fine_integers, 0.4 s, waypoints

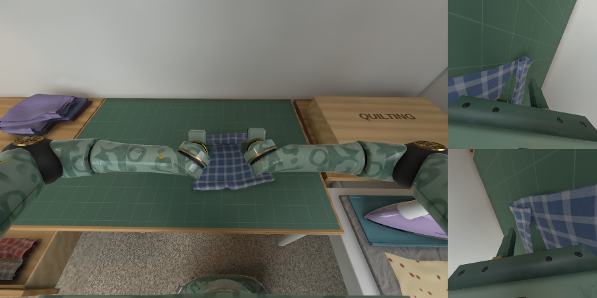R 570 -93 837, 80 0 -60, -60 1 -80, 29. L 561 76 837, 79 -1 -61, 61 -1 79, 29. Base. Head 0 52. Camera 177 0 1284, 62 0 -78, 0 -100 0
56965,-9337,83703,-16639,16745,-8272,2920,56079,7638,83661,16827,16628,8213,2854,0,0,0,17,9006

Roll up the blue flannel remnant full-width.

56165,-9286,85931,-18257,18398,-6453,3220,55317,7626,85708,18455,18253,6311,3154,0,-1,0,17,9019
